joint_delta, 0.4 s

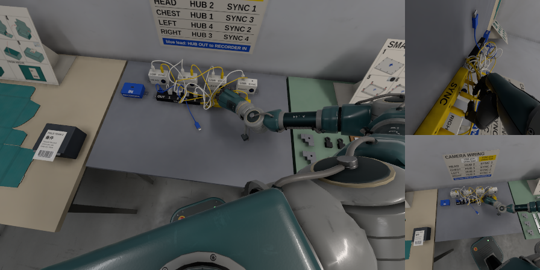R joints 35 67 -84 107 -50 -39 45, 523 -278 62, 79 -45 -41, 49 87 -2, 7, tips 18 31 107, 18 62 107, 6 44 74, -10 41 63, -21 40 58. Torso joints 775. Base. Head -18 65. Camera 109 -24 673, 39 -13 -91, -31 -95 0

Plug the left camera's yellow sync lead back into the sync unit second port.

R506505503503513512502499t499503499i499501502m500500500r500499503l500500500 B500500500
